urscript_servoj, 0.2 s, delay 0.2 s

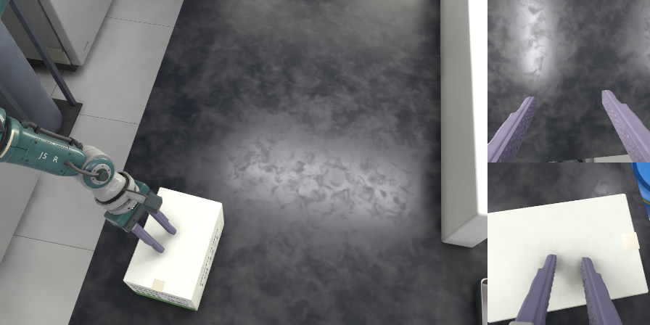R joints 10 88 -66 100 26 -22 -99, 255 -447 138, 41 -14 -90, -32 -95 0, 30. L joints 50 58 -49 88 73 -86 -154, 384 307 263, 12 -10 -99, 7 -99 11, 80. Torso joints 738. Camera 455 -677 972, -9 45 -89, 98 19 0
servoj([0.1690, 1.5301, -1.1453, 1.7488, 0.4522, -0.3914, -1.7358]) # right
rq_move(160) # right
servoj([0.8707, 1.0093, -0.8505, 1.5404, 1.2657, -1.5049, -2.6835]) # left
rq_move(0) # left
set_torso([0.738])

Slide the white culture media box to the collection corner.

servoj([0.4426, 1.5357, -1.4430, 1.7524, 0.4174, -0.3868, -1.6897]) # right
rq_move(32) # right
servoj([0.8665, 1.0122, -0.8509, 1.5430, 1.2660, -1.5021, -2.6832]) # left
